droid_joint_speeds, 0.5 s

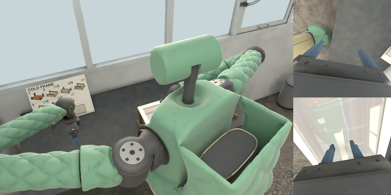R joints 67 81 -103 136 50 -67 -6, 469 -401 141, 16 -5 -99, 93 -33 16, 48. L joints 104 60 -115 132 -94 76 -35, 566 245 323, 0 0 -100, 96 -28 0, 109. Torso joints 855. Base. Camera -295 489 1235, 58 -51 -63, -67 -74 -3

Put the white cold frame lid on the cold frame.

[0.06, 0.07, 0.07, 0.10, 0.11, -0.08, -0.05, 0.37, 0.00, 0.00, 0.00, 0.00, 0.00, 0.00, 0.00, 0.01, 0.000, 0.000, 0.000, 0.000]
